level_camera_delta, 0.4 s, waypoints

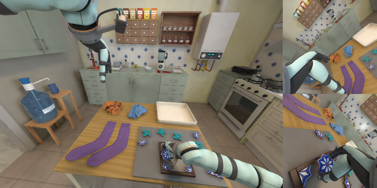R 159 556 303, 0 100 0, -28 0 96, 55, tips 13 7 105, 17 73 106, 4 75 105. L -114 95 302, 0 100 0, 13 0 -99, 81, tips 13 10 103, 18 -89 104, 3 -90 105. Base. Camera 622, 1 48 87, 100 -2 0

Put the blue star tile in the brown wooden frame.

R552518508500497500486t501517499i500490500m500493499 L499499500 B500499501
